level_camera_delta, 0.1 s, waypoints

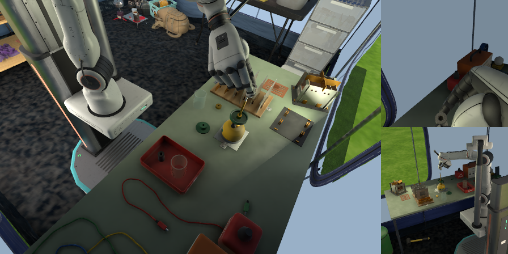R 219 399 469, 62 77 -14, -21 -1 -98, 7, tips 21 47 176, 22 87 178, 9 63 92, -14 60 81, -31 59 74. Base. Camera 684, 6 80 60, 100 -7 0

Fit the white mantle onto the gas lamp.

R501504508500499500493t501505499i501496499m500499501r500500500l501500501 B500500500
